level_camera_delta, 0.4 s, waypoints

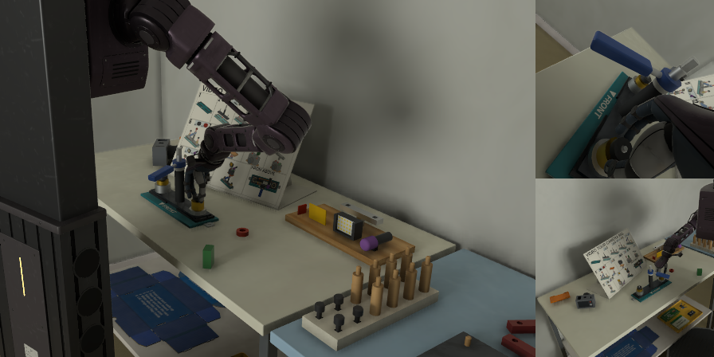R -164 571 1424, 0 100 -1, -58 1 81, 31, tips 12 18 104, 20 61 106, 5 61 105, -8 34 50, -18 34 45. Base. Camera 636, 1 34 94, 100 -3 0

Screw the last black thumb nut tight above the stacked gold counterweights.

R504500502500427500489t500505500i500493499m500495500r500500505l500499505 B500500500
